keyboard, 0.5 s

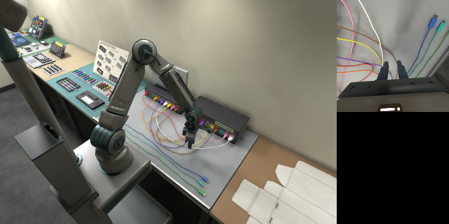R 114 805 656, -1 100 0, -25 0 -97, 24. Base. Camera 890, 0 66 75, 100 1 0

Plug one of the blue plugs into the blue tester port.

> d45 f3 s108 e16
